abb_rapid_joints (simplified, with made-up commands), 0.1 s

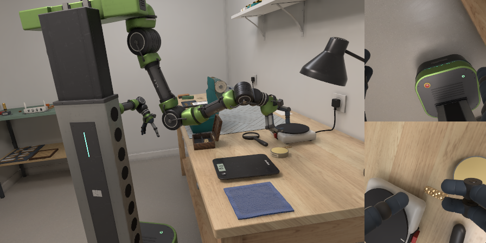R joints 101 12 103 39 -61 116, 35 -822 961, -5 -54 -84, -68 64 -37, 36, tips 0 -27 129, 12 26 131, -12 26 131. L joints -15 22 65 40 -92 81, 554 23 757, 2 -1 -100, -39 -92 0, 126, tips 0 75 145, 12 -74 147, -12 -74 147. Torso joints 629. Base. Camera -1045 -690 1323, 92 27 -28, 25 -96 -10
T_ROB_R: MoveAbsJ [100.9,12.3,102.8,38.9,-60.6,115.9], v10, fine, tool0;
T_ROB_R: g_MoveTo 35.6;
T_ROB_R: Set_thumb [0.0,-27.0,129.4];
T_ROB_R: Set_index [11.5,25.6,131.2];
T_ROB_R: Set_middle [-11.5,25.7,131.2];
T_ROB_L: MoveAbsJ [-14.7,21.7,65.3,39.7,-92.0,81.2], v10, fine, tool0;
T_ROB_L: g_MoveTo 126.1;
T_ROB_L: Set_thumb [0.0,75.1,145.4];
T_ROB_L: Set_index [11.5,-74.1,146.5];
T_ROB_L: Set_middle [-11.5,-74.1,146.5];
Set_torso [629.3];
Set_base [0.0,0.0,0.0];

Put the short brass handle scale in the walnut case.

T_ROB_R: MoveAbsJ [101.8,11.9,104.3,44.2,-72.4,98.9], v300, fine, tool0;
T_ROB_R: g_MoveTo 34.6;
T_ROB_R: Set_thumb [0.0,-26.9,128.8];
T_ROB_R: Set_middle [-11.5,24.7,130.2];
Set_base [0.1,0.2,0.0];
